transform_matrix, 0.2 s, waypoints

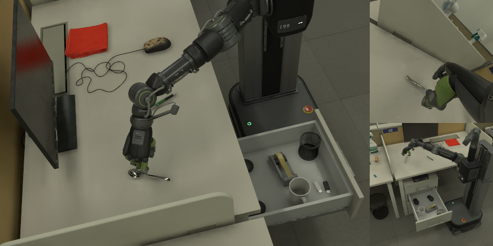R 523 -585 501, -1 0 -100, 89 -45 -1, 21, tips 18 25 97, 20 75 98, 6 50 71, -12 46 64, -26 44 58. Camera 1203 -470 1542, -61 1 -79, 19 97 -13
matrix: 0.454 0.891 -0.006 0.523 0.891 -0.454 0.001 -0.585 -0.002 -0.005 -1.000 0.501; gripper: 0.021; thumb: 0.018 0.025 0.097; index: 0.020 0.075 0.098; middle: 0.006 0.050 0.071; ring: -0.012 0.046 0.064; little: -0.026 0.044 0.058

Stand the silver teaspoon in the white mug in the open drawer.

matrix: 0.408 0.913 0.002 0.538 0.913 -0.408 0.003 -0.579 0.004 0.001 -1.000 0.500; gripper: 0.013; thumb: 0.019 0.029 0.096; index: 0.020 0.071 0.096; middle: 0.006 0.050 0.070; ring: -0.012 0.046 0.063; little: -0.026 0.044 0.057
